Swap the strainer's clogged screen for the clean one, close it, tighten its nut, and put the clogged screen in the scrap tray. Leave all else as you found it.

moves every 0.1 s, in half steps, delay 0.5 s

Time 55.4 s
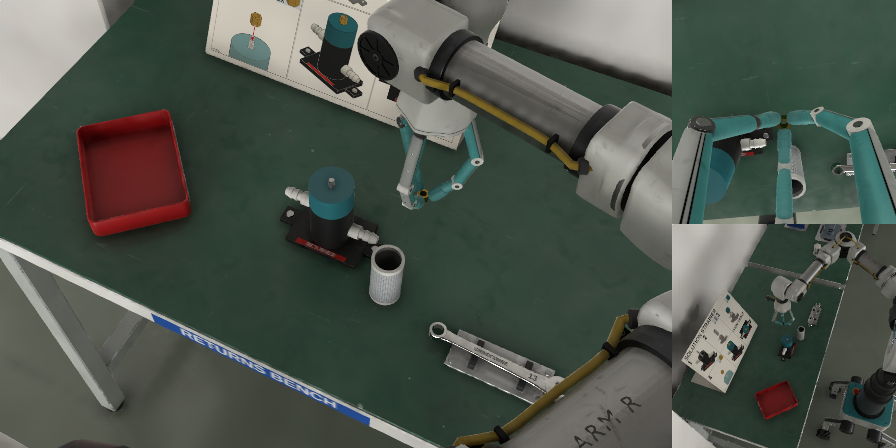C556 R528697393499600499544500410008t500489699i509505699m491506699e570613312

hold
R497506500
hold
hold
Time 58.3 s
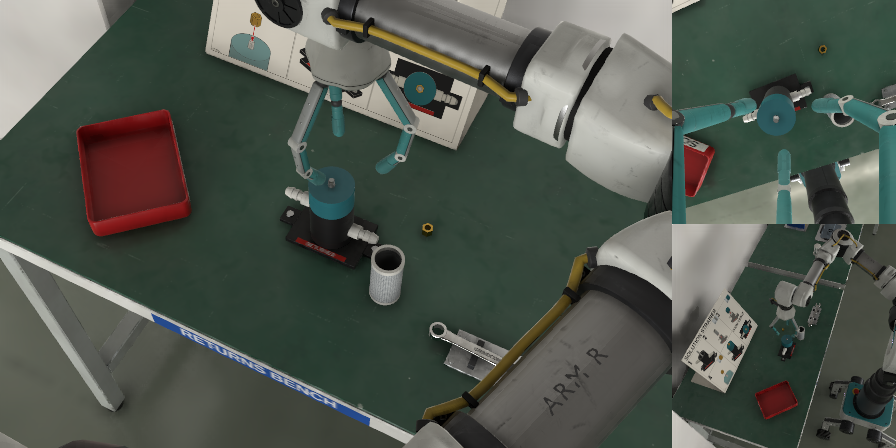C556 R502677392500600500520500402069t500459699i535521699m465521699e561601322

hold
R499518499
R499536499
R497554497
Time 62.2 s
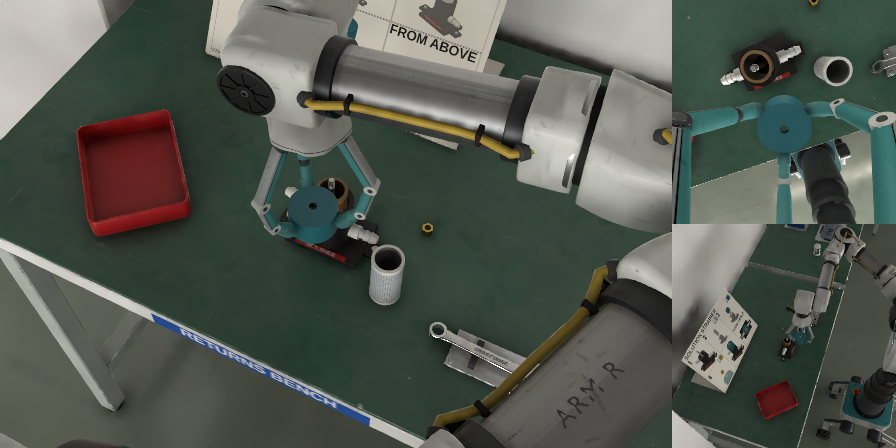C556 R493682374500600501520501402050t500469699i527516699m473516699e564601317

R494568492
R496552496
R497538497
R497522497
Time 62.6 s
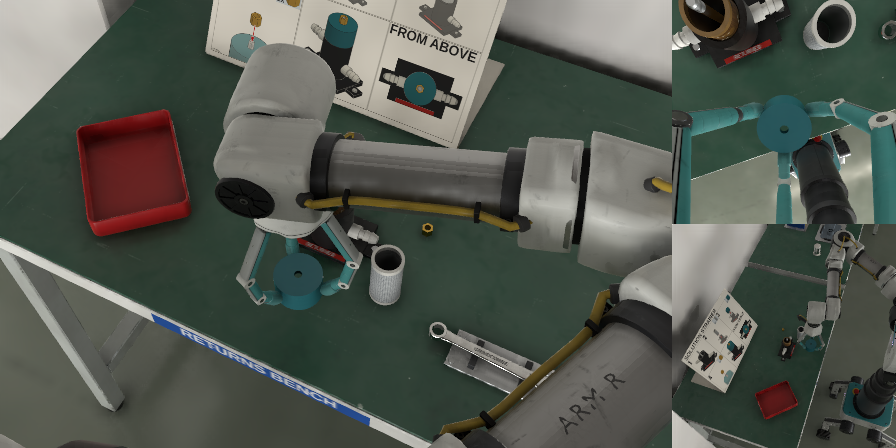C556 R489699362500600500519500402050t500469699i527516699m473516699e567610317

R497510500
hold
hold
hold
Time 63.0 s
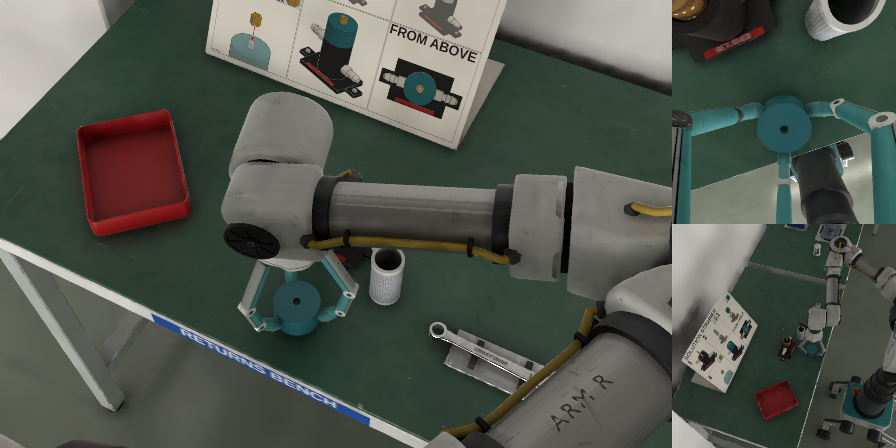C556 R489710361500600499520500402050t500469699i527516699m473516699e567617317

Rt500509498i487492496m512492497
Rt500503499i496497499m504497499
Rt500499500i501500500m499500500
Rt500499500i501501500m499501500
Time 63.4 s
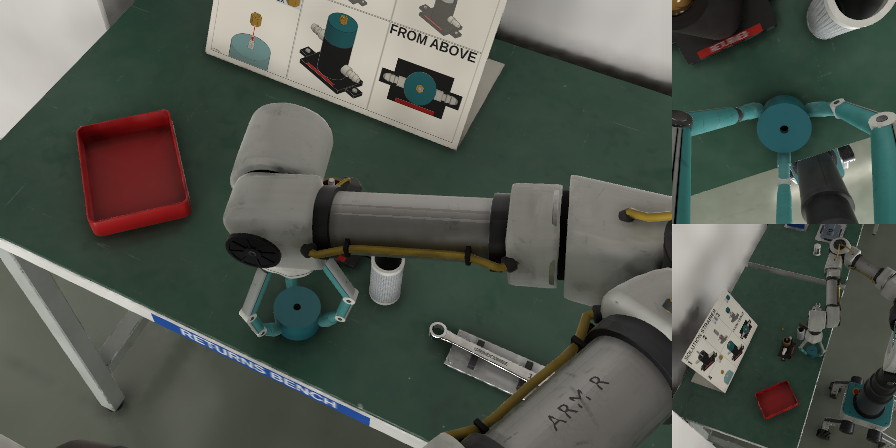C556 R489711361500600500520500402052t500467699i528516699m472516699e567618318

Rt500499500i502501500m499501500
Rt500498500i502501500m498501500
Rt500495500i504502500m496503500
Rm496502500
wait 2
R499496499
R499478499i501500500
R499454499
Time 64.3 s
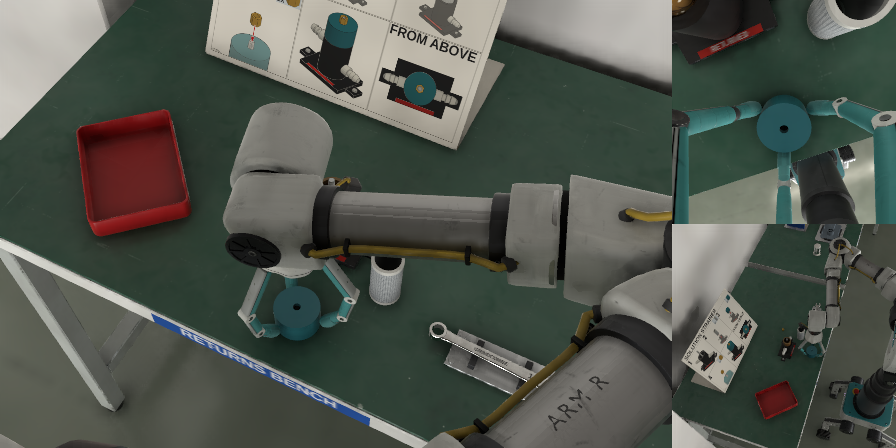C556 R489711361500600500520500402058t500465699i531518699m470518699e567618318

R499422504
R502398510
R508382530e497426489
R515380551
R523392577
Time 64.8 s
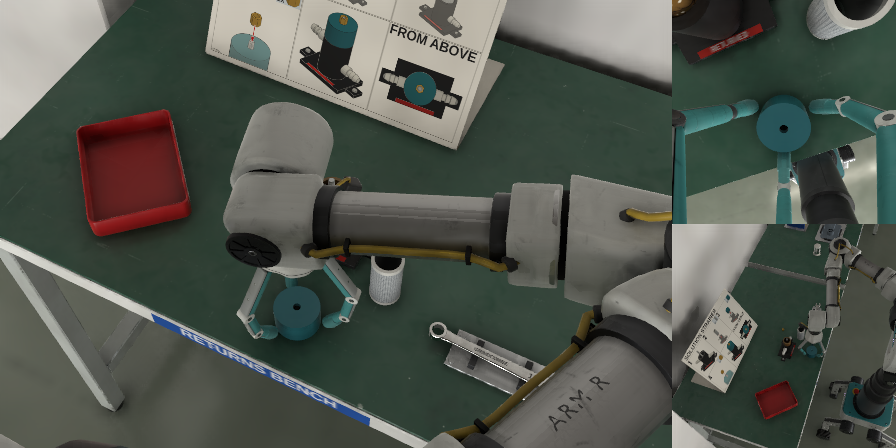C556 R489710361500600500520500402063t500462699i533519699m467519699e567617317

R527410596
R530436604
R532460603e474492530
R529482594e478502529
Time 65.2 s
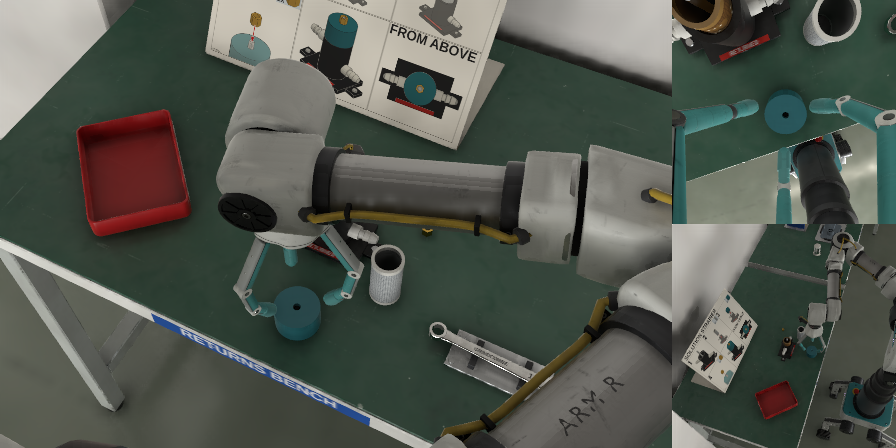C556 R490694363500600500519500402064t500462699i533519699m467519699e567606316

R524500579e479508527
R515514553e486512520
R508524530
R503520511
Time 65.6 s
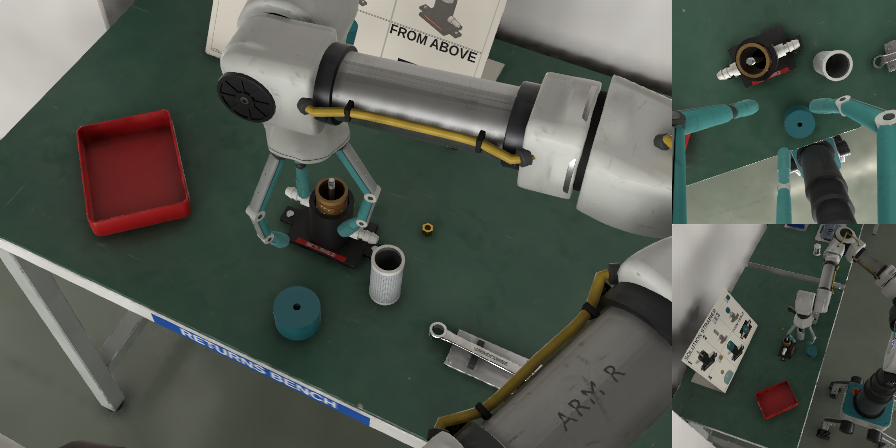C556 R494681376499600500520500402064t500462699i533519699m467519699e564602318

hold
hold
R496500499
hold
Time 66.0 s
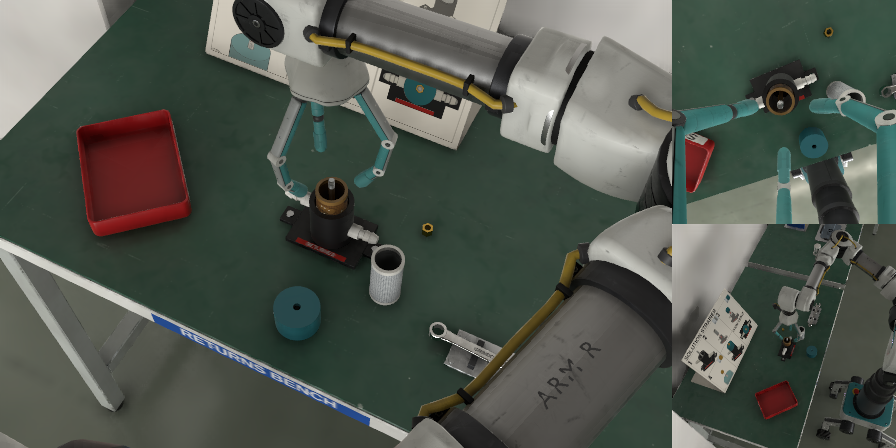C556 R498680391499600499520499402064t500462699i533519699m467519699e560602323

hold
hold
R499514499t500502500i498499500m502499500
R499532499t500504500i496498500m504498500
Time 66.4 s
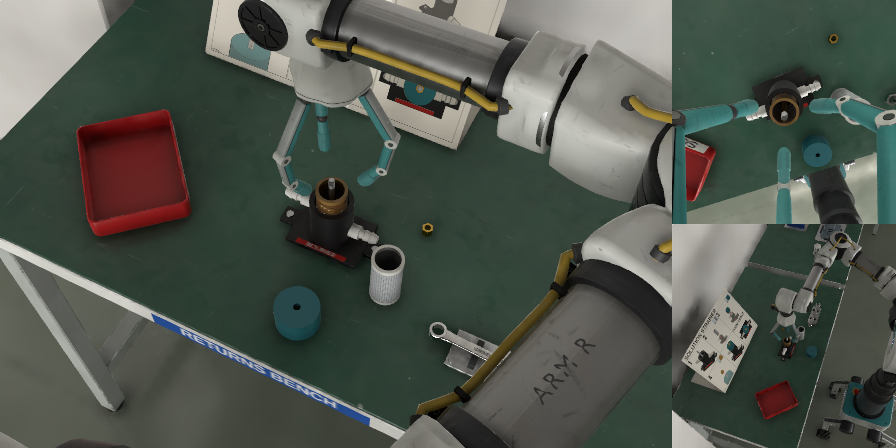C556 R499682392499600500520500402064t500462699i533519699m467519699e560603323

R499546499
R499548499t500503500i495497499m505497499
R499542499t500501500i499500500m501500500
R499532499t500503500i496498500m504497500
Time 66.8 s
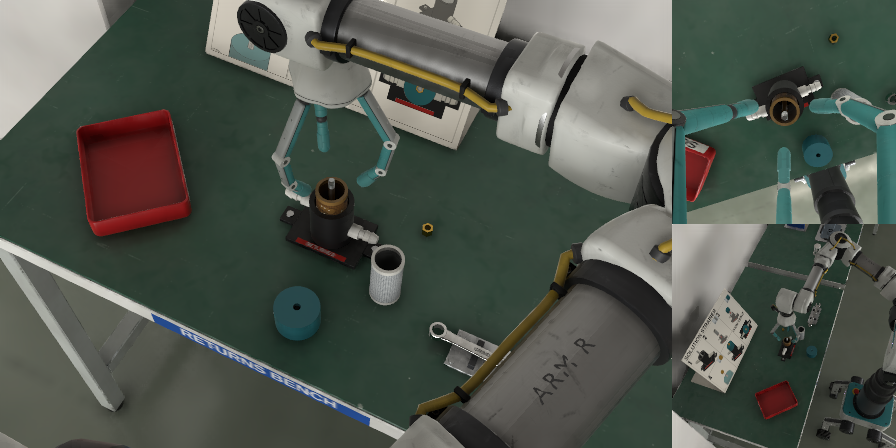C556 R499683392500600500520500402063t500462699i533519699m467519699e560604324

R497520500t500500501i501501501m498501501
hold
hold
hold
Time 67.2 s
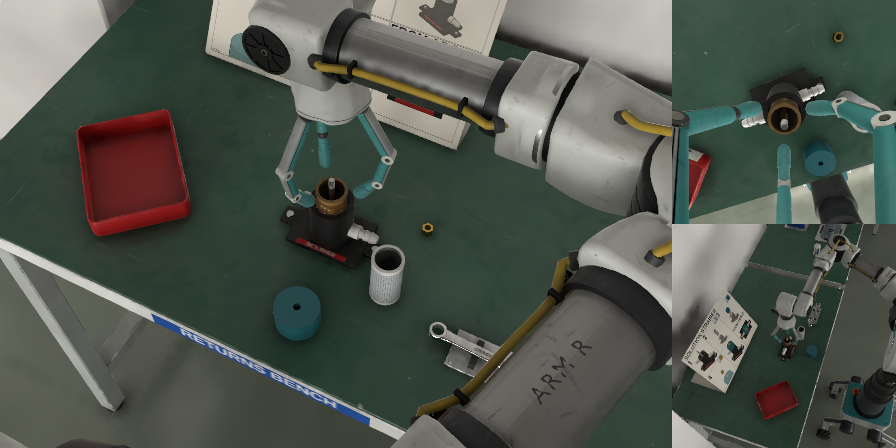C556 R499691392500600500520500402053t500466699i528516699m472516699e560608324

hold
Rt500506500i496497500m505497500
hold
Rt500506500i496497500
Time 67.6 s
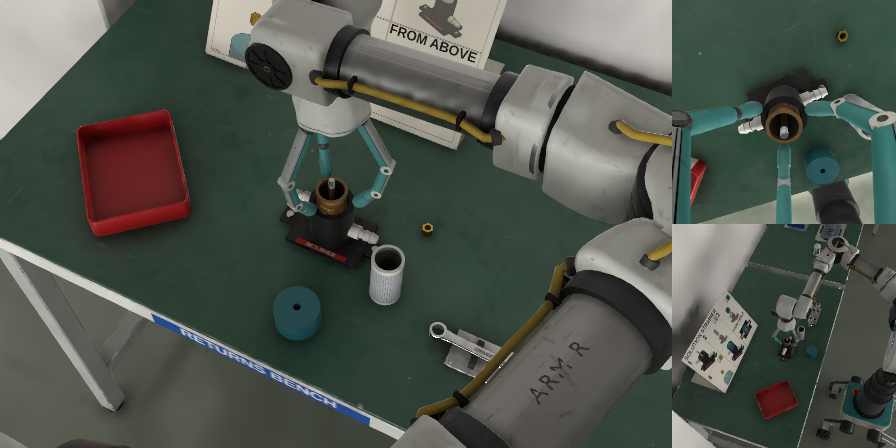C556 R499693392500600500520500402055t500466700i529517700m471517700e560610324

Rt500506500i495498500m505497500
Rt500506500i495498500m505497500
Rt500506500i495498500
Rt500506500i496497500m505497500
Rt500504499i496497499m505497499
Rt500508497i489493496m512493496
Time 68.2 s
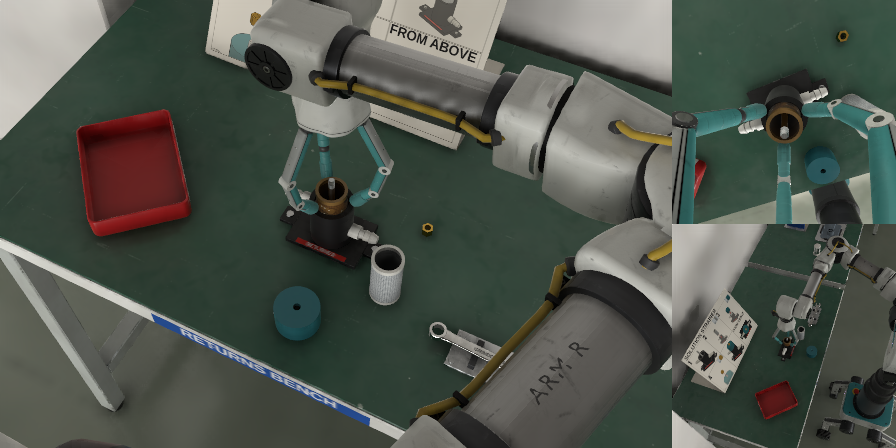C556 R499693392500600500520500402043t500473700i525514700m475514700e560610324

Rt500513495i482489493m518490493
R499490499t500514495i482489493m518490493
R497474497
R499450499e500474494
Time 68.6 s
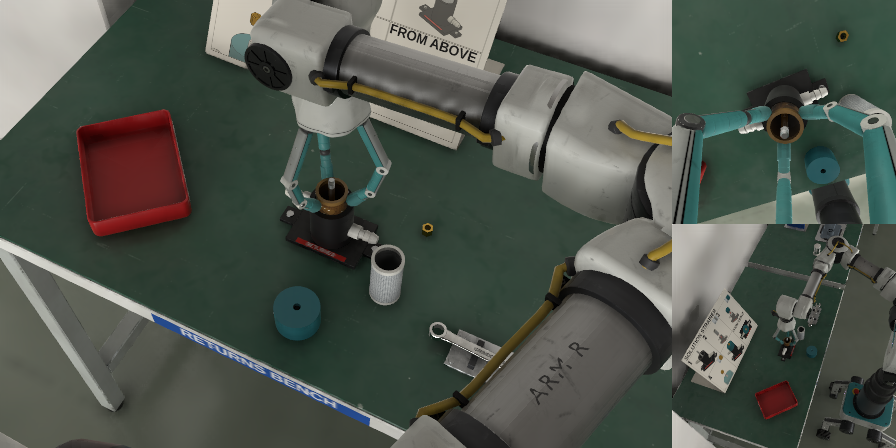C556 R499693392500600500520500402034t500478700i521513700m479512700e560610324

R496426499e497462494
R497404500e493448493
R497382500e493442490
R479384493e486442497
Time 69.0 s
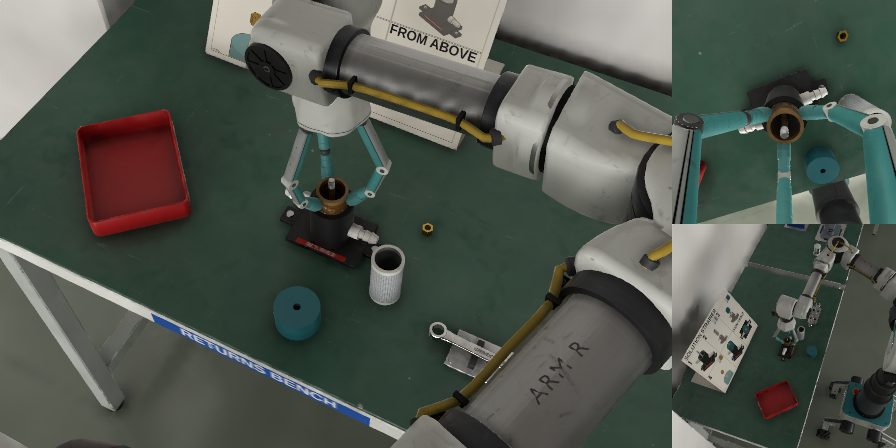C556 R499693392500600500520500402032t500479699i520512699m481512699e560610324

R447408483e475450509
R412448474
R388490467
R382530464
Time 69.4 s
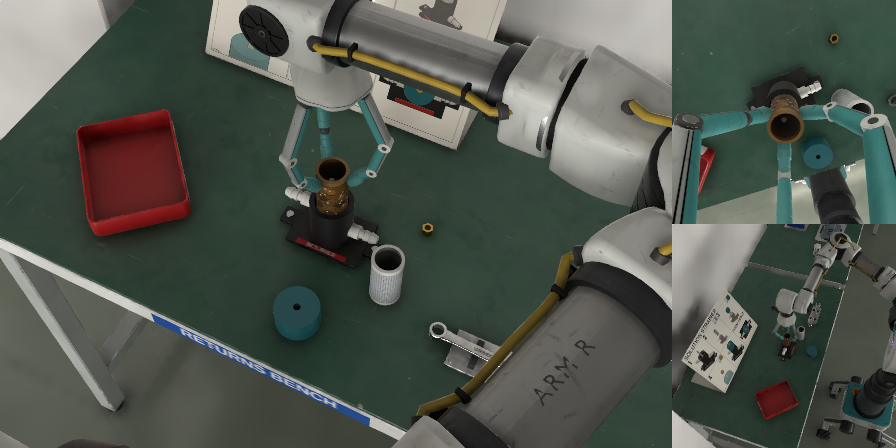C556 R499679392500600500520500402032t500479699i520512699m481512699e560601323

R388558467
R403580471e464530543
R423594476e468536539
R446596481
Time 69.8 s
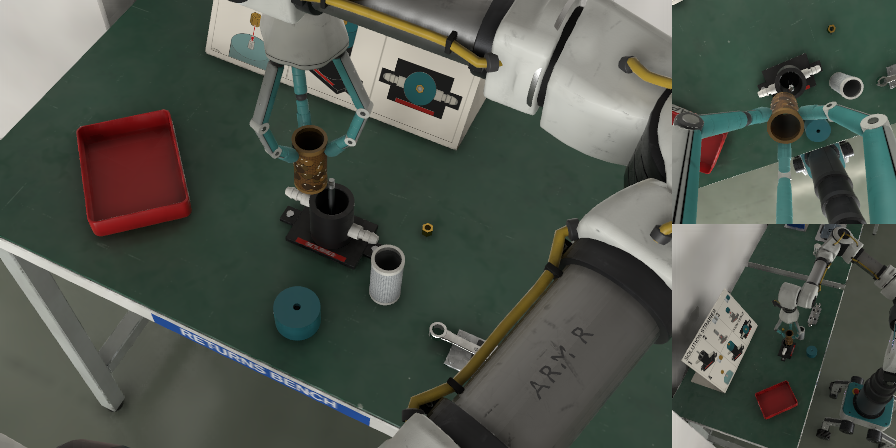C556 R488668388500600500520500402032t500479699i520512699m481512699e555594326

R464592488
R479580493
R487568496
R494552497
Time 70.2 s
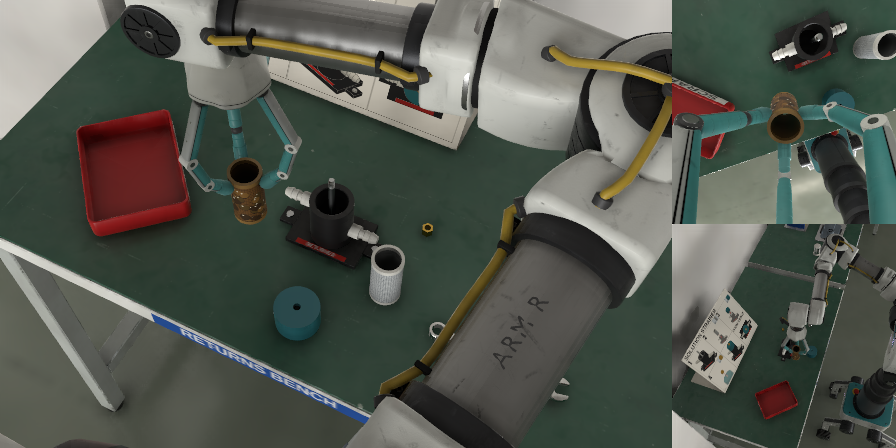C556 R472679384500600500520500402032t500479699i520512699m481512699e547598333

R497538497
R499522499
R499512499
hold
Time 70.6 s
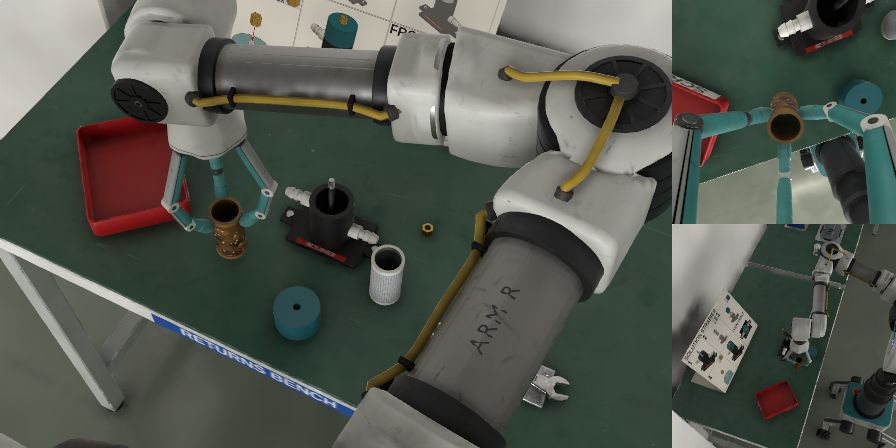C556 R467693382500600500520500402032t500479699i520512699m481512699e545605337

hold
hold
Rt500506498i491495497m508495497
Rt500501500i500500501m500500501
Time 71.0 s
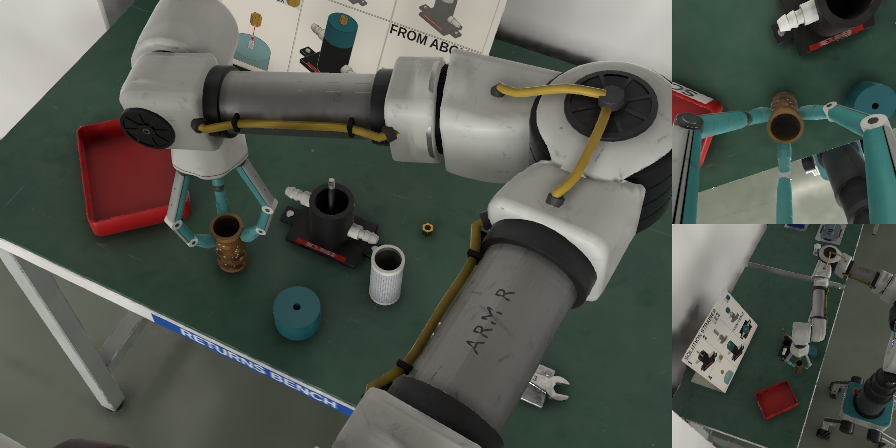C556 R467698382500600500520500402032t500479699i520512699m481512699e546608337

Rt500499500i501500500m499501500
Rt500499500i501501500m499501500
Rt500498500i501501500m499501500
Rt500497500i502501500m498501500
Rt500491500i507504500m493504500
Rt500491500m493504500
Rm494503500
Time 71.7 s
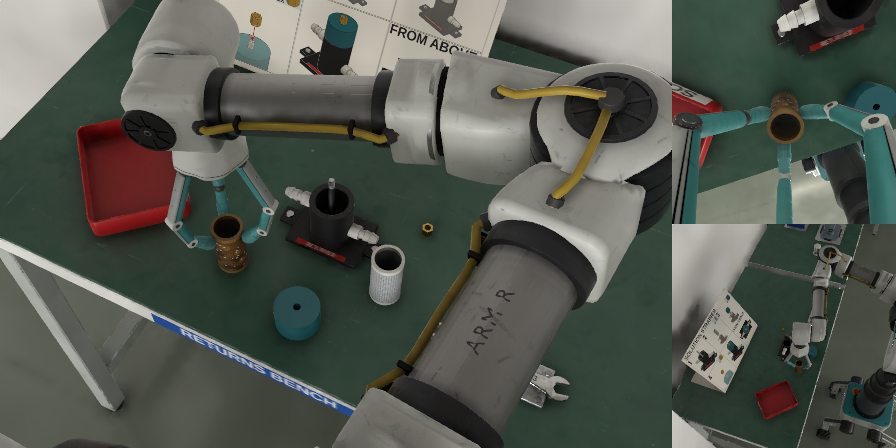C556 R467699382500600500520500402036t500477699i522513700m479513700e546609337

hold
R497488500
R497468500
R506446497
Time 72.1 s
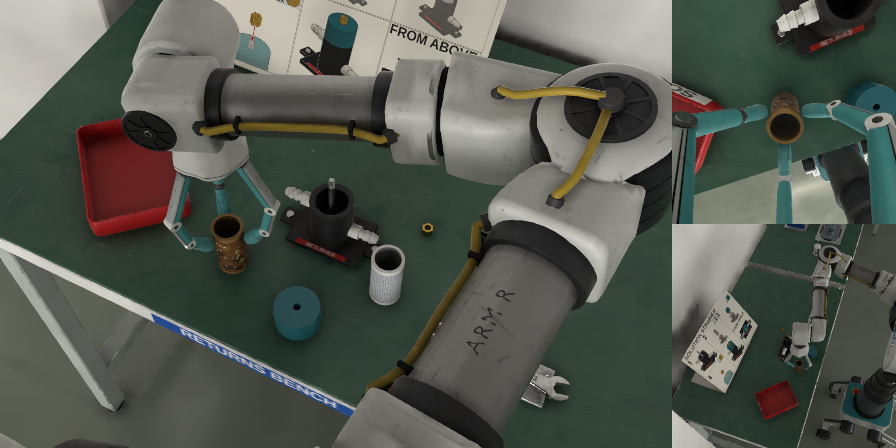C556 R467699382500600500520500402047t500471699i526516700m475515700e546609337

R524428492e523458473
R552424483e544458454
R582430479e562460435
R607446472
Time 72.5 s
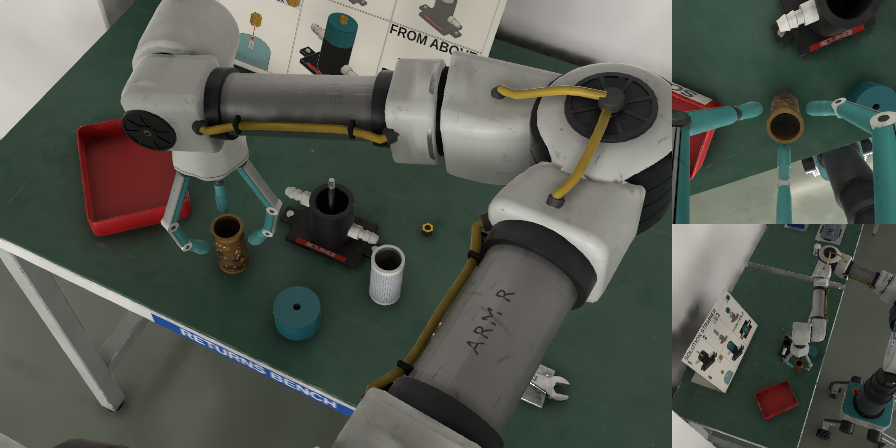C556 R467697382500600500520500402055t500467699i529517700m471517700e546608337

R618462469
R625476468
R624488466e573504407
R618496469
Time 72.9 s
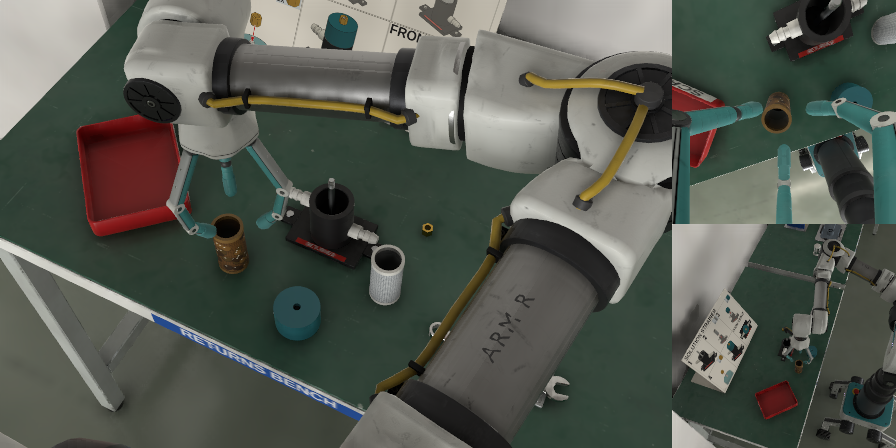C556 R474686380500600500520500402055t500467699i529517700m471517700e551601331

R608504471
R593512476
R576518479
R553524485
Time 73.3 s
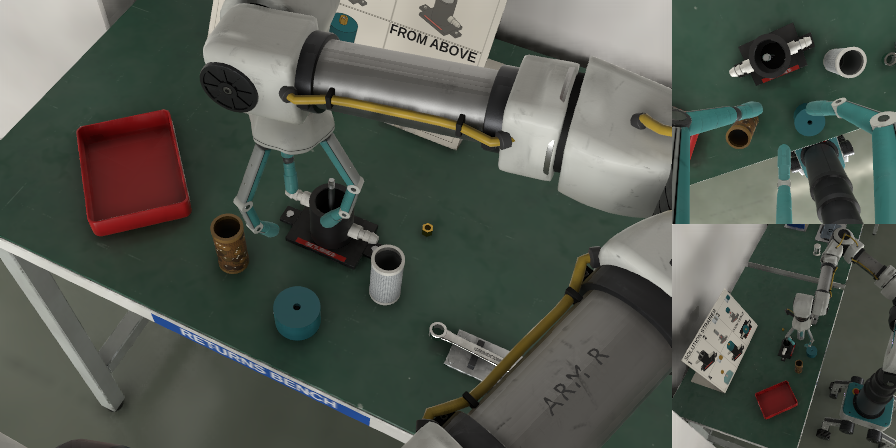C556 R492681376499600500520500402055t500467699i529517700m471517700e562600320

R531528491
R513526496
hold
hold
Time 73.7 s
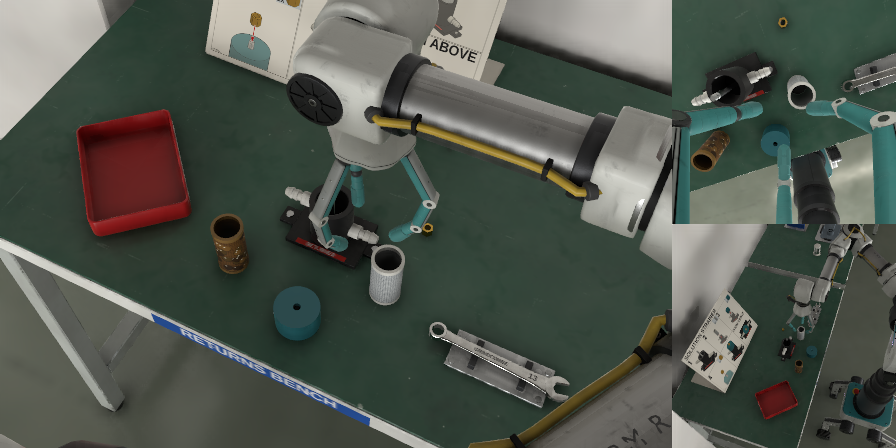C556 R510682372499600500520500402055t500467699i529517700m471517700e572602306

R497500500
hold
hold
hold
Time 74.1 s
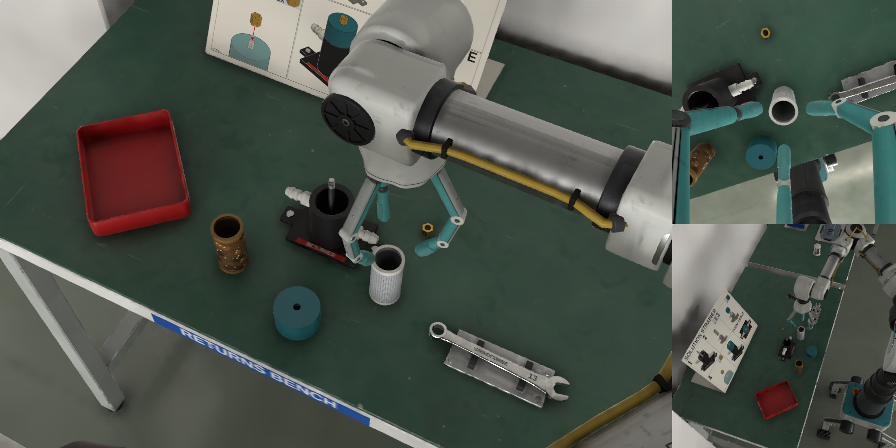C556 R516687370499600500520500402055t500467699i529517700m471517700e575606301

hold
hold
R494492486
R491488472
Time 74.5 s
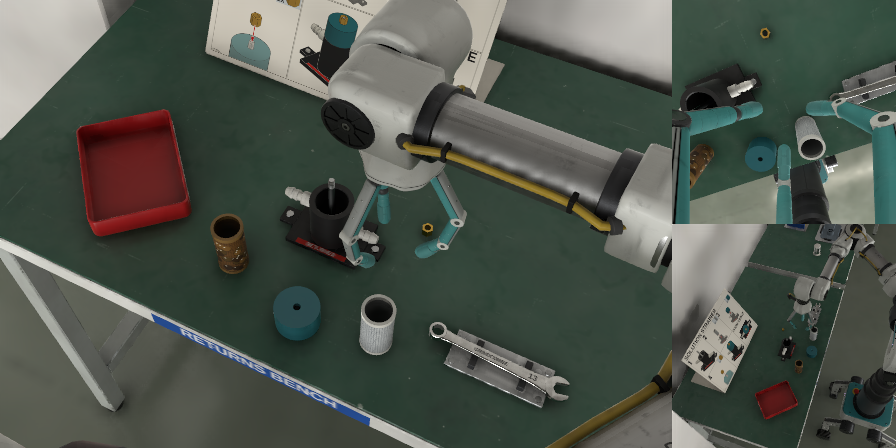C556 R516687370500600500520500402055t500467699i529517700m471517700e575606301

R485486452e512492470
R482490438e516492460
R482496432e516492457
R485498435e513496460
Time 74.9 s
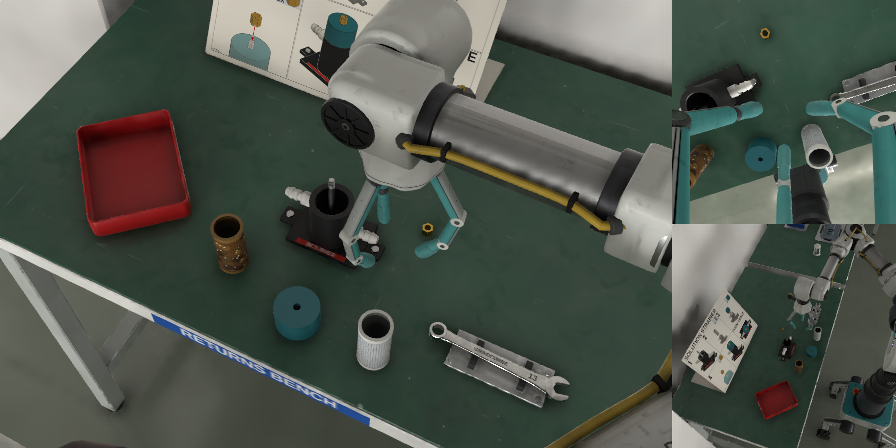C556 R516687370500600500520500402055t500467699i529517700m471517700e575606301

R486506445e514506469
R488512461
R491510478
hold
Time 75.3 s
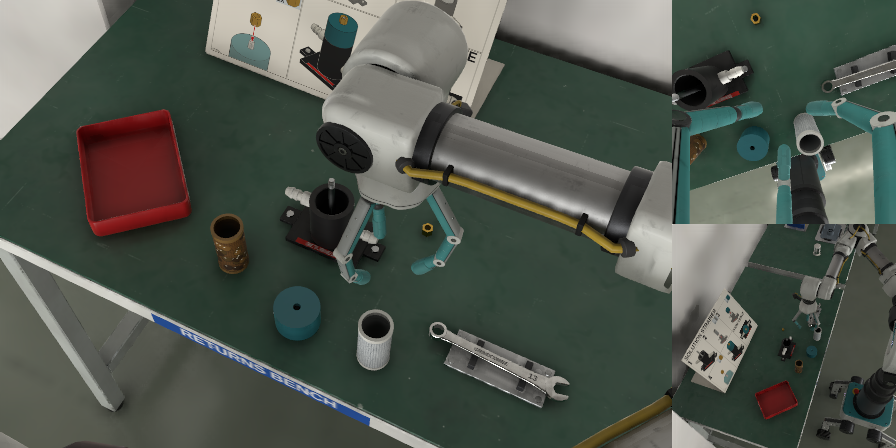C556 R514686363500600500520500402055t500467699i529517700m471517700e577605298

hold
R497498497
hold
hold
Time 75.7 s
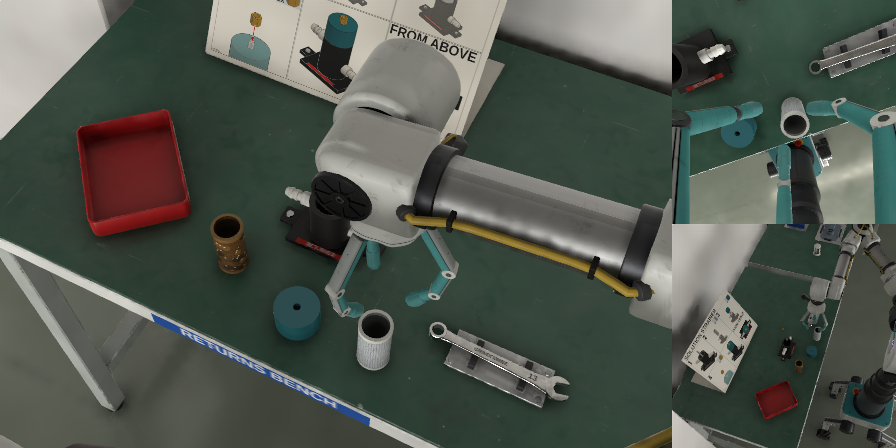C556 R512688354500600500520500402055t500467699i529517700m471517700e579605293

hold
R495506487
R494514477
R491528472
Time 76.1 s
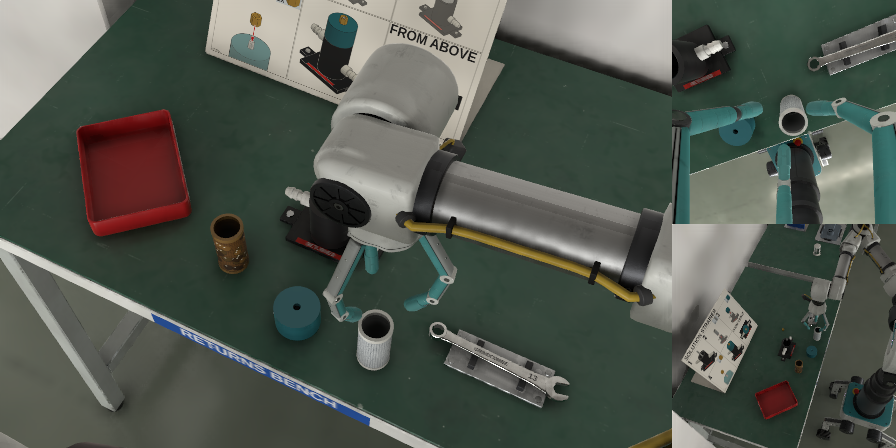C556 R512688354500600500520500402055t500467699i529517700m471517700e579606292

R492536476
R493542485
R496540493
R496532496
R497524497
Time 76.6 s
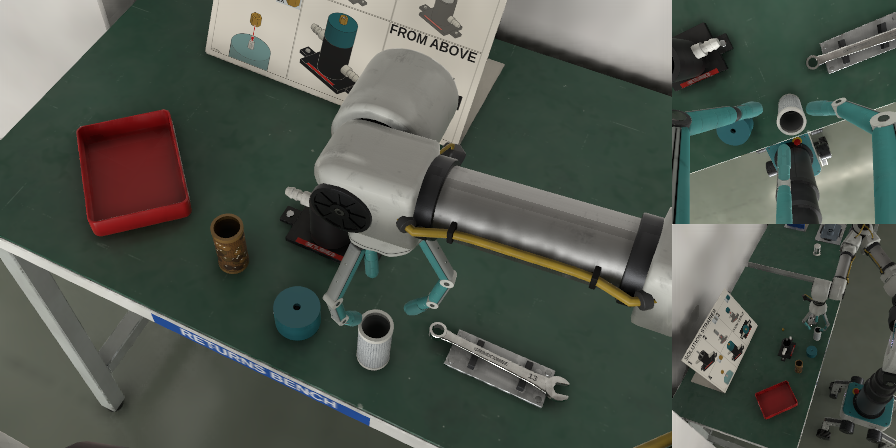C556 R512689352500600500520500402055t500467699i529517700m471517700e580607291

R497514500
hold
hold
hold
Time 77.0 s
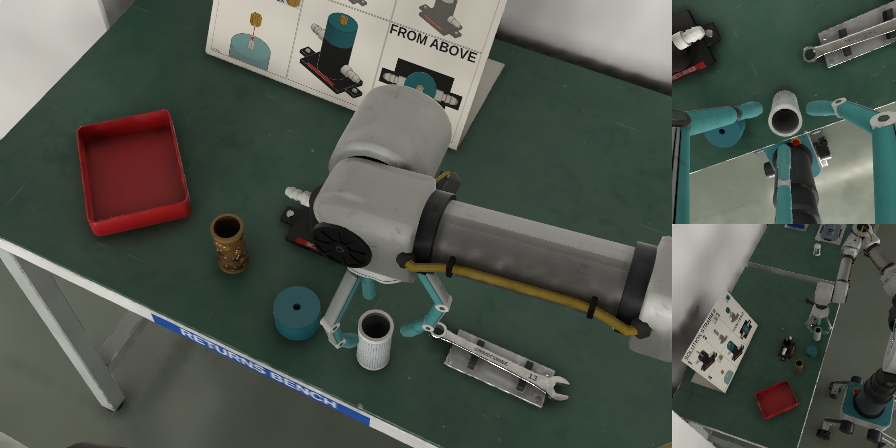C556 R511695349500600500519500402055t500467699i529517700m471517700e580610291

hold
Rt500504501i496497500m504497500
hold
Rt500504500i496497500m504497500
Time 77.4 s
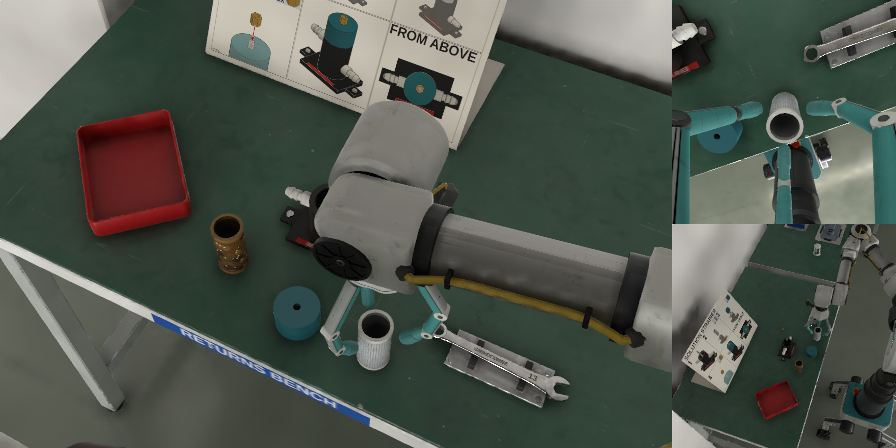C556 R511698349500600500520500402055t500467699i529517700m471517700e580612291

Rt500506500i495497500m504498500
Rt500506500i495497500m504498500
Rt500505500i495497500m504498500
Rt500506500i495497500m504498500
Rt500506500i499500500m504498500
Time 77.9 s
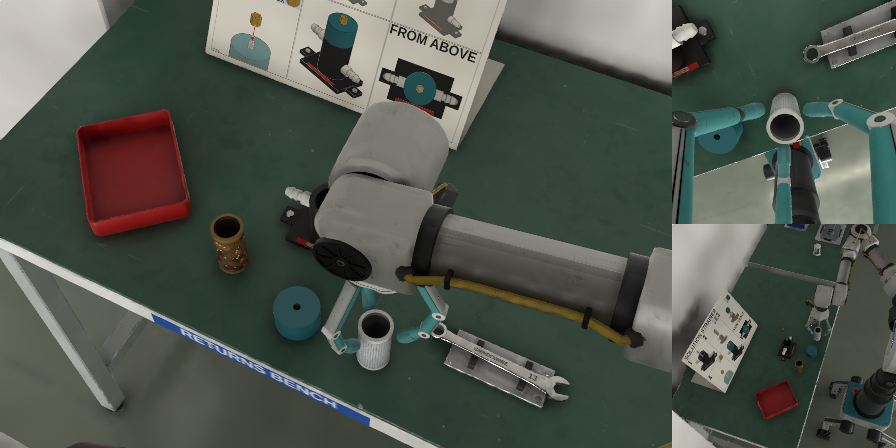C556 R511699349500600500520500402047t500470700i526515700m474515700e580612291

Rt500503499i496498499m504498499
Rt500507497i489493496m511493496
Rt500512495i481488493m517489493
Rt500513496i481489493m518489494
R497490497t500513496m517490494
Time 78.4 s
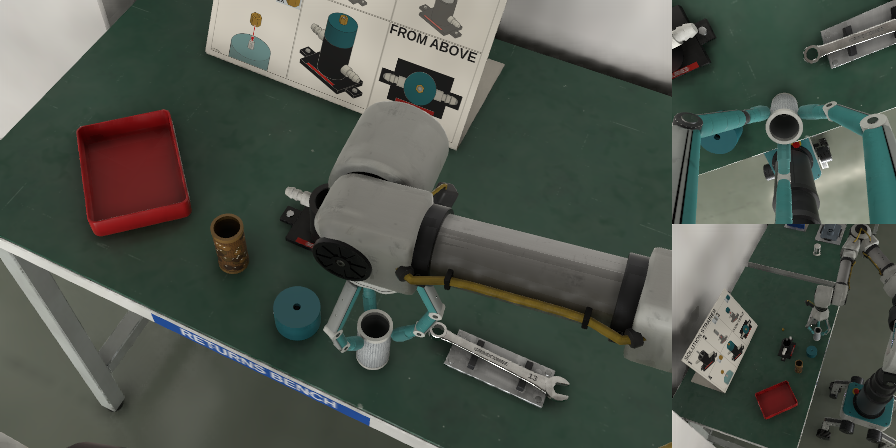C556 R511698349500600500520500402035t500477700i521512700m478513700e580612291

R497474497
R497450500
R496424504e496456490
R492402520e490444502
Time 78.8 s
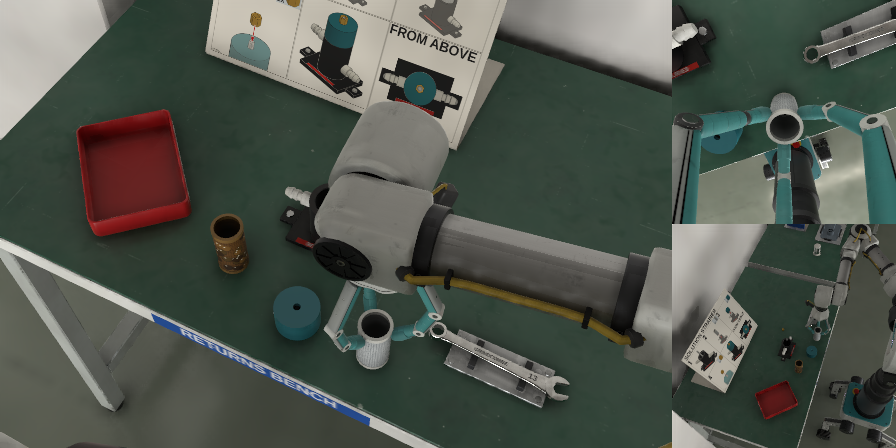C556 R511699349500600500520500402032t500478699i520511699m480512699e580612291

R487388537
R480386561
R473396583e462442557
R468414602
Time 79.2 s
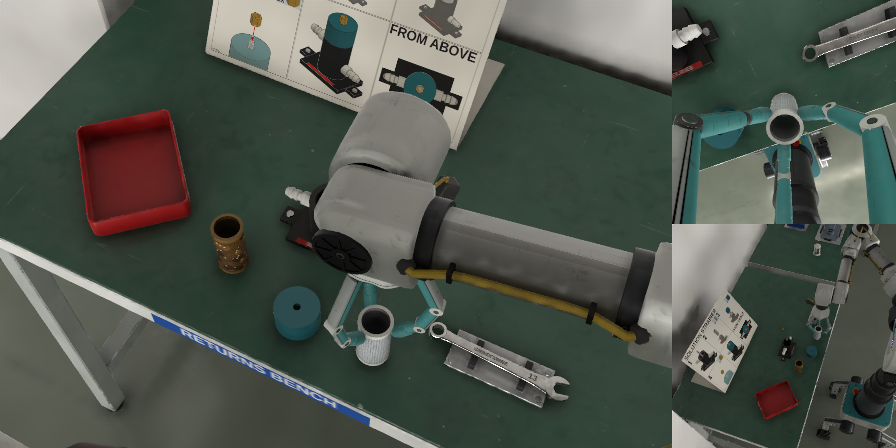C556 R511694349500600500520500402032t500479699i520512699m480512699e580611291

R463432617
R461452624
R462472627e437486595
R463494617
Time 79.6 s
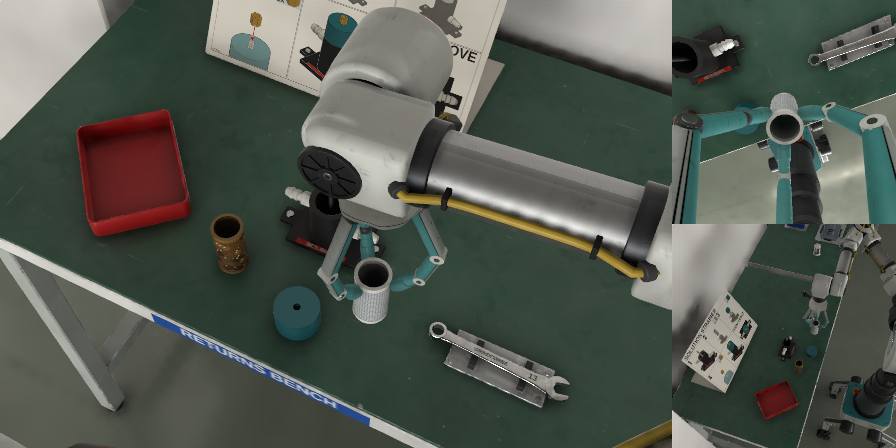C556 R509675358500600500520500402032t500479699i520512699m480512699e576599296

R470516601
R476536571
R487552540
R493554516
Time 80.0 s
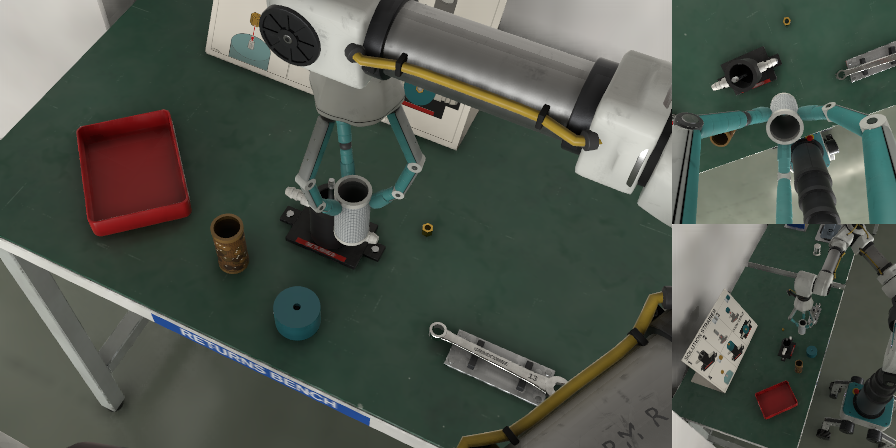C556 R503666377499600499520499402032t500479699i520512699m480512699e566594311

R497546503
R497532500
hold
hold
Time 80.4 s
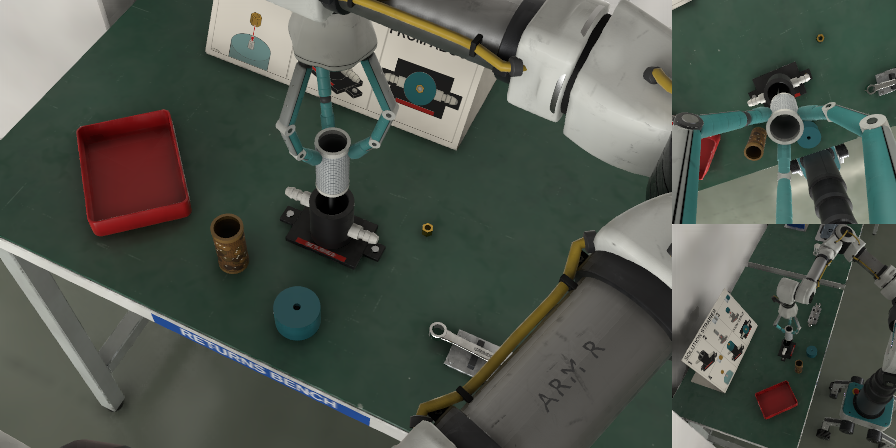C556 R499670391500600499520499402032t500479699i520512699m480512699e559596322

R497500497
hold
hold
R499502501
